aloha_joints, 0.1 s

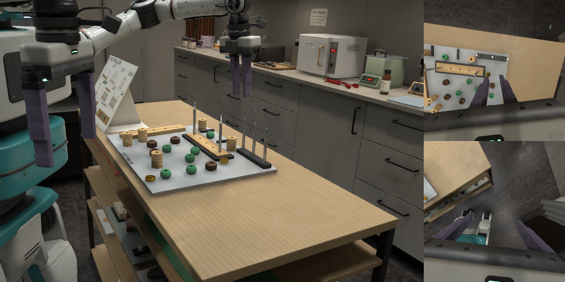R joints 129 52 -96 123 -56 97 -108, 318 -195 274, 0 0 -100, 0 -100 0, 128. L joints 129 50 -124 70 -70 91 -114, 538 425 254, 9 3 -100, 80 -60 6, 30. Torso joints 388. Base. Camera 655 -749 493, -16 93 -32, 98 18 3
[2.246, 0.881, -2.172, 1.223, -1.216, 1.585, -1.984, 0.24, 2.258, 0.902, -1.680, 2.149, -0.979, 1.698, -1.879, 1.00, 0.388, 0.000, 0.000, 0.000]

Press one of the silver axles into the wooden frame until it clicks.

[2.166, 0.864, -2.180, 1.025, -1.207, 1.607, -2.012, 0.24, 2.258, 0.902, -1.680, 2.148, -0.979, 1.699, -1.879, 1.00, 0.388, 0.000, 0.000, 0.000]
